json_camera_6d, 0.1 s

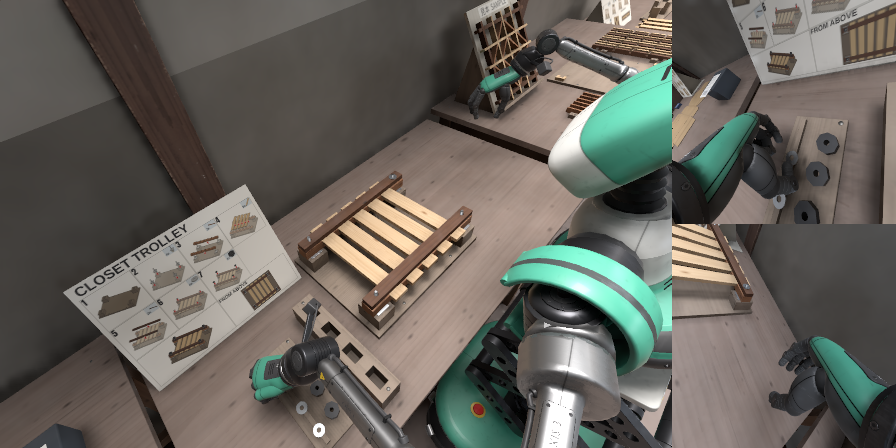R 463 -338 988, 10 68 73, -98 -8 20, 42, tips 15 18 124, 22 76 126, 4 75 125, -13 76 122, -28 78 110. L -117 337 689, 10 67 73, 99 -3 -11, 19, tips 17 -24 106, 17 -71 108, 6 -43 74, -10 -40 66, -22 -39 60. Base. Camera 758, -10 -67 -73
{"right": {"position": [0.463, -0.338, 0.988], "rotation": [-0.193, 0.733, -0.652, -0.976, -0.077, 0.203], "gripper": 0.042, "thumb": [0.015, 0.018, 0.124], "index": [0.022, 0.076, 0.126], "middle": [0.004, 0.075, 0.125], "ring": [-0.013, 0.076, 0.122], "little": [-0.028, 0.078, 0.110]}, "left": {"position": [-0.117, 0.337, 0.689], "rotation": [0.050, -0.741, 0.669, 0.993, -0.032, -0.109], "gripper": 0.019, "thumb": [0.017, -0.024, 0.106], "index": [0.017, -0.071, 0.108], "middle": [0.006, -0.043, 0.074], "ring": [-0.010, -0.040, 0.066], "little": [-0.022, -0.039, 0.060]}, "base": [0.000, 0.000, 0.000]}

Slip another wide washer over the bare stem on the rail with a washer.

{"right": {"position": [0.463, -0.338, 0.988], "rotation": [-0.193, 0.733, -0.652, -0.976, -0.077, 0.203], "gripper": 0.043, "thumb": [0.015, 0.017, 0.125], "index": [0.022, 0.076, 0.126], "middle": [0.004, 0.075, 0.125], "ring": [-0.013, 0.076, 0.122], "little": [-0.028, 0.078, 0.110]}, "left": {"position": [-0.119, 0.341, 0.690], "rotation": [0.043, -0.738, 0.674, 0.994, -0.033, -0.100], "gripper": 0.019, "thumb": [0.018, -0.024, 0.106], "index": [0.017, -0.071, 0.108], "middle": [0.006, -0.043, 0.074], "ring": [-0.010, -0.040, 0.066], "little": [-0.021, -0.039, 0.060]}, "base": [0.000, 0.000, 0.000]}
